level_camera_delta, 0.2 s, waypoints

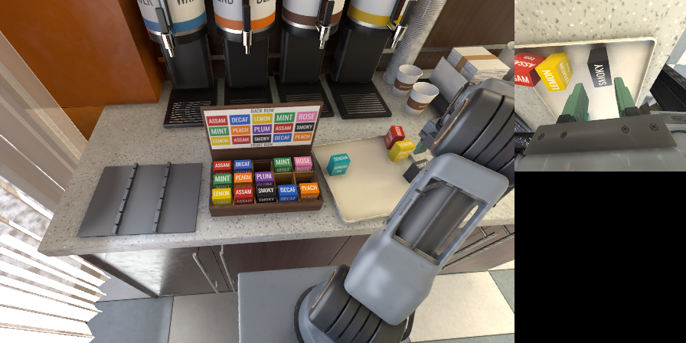R 488 536 458, 0 100 -1, 32 0 -95, 43. Base. Head -4 53. Camera 646, 0 80 60, 100 0 0

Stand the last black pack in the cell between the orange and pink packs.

R507508503500500499500 B500500500
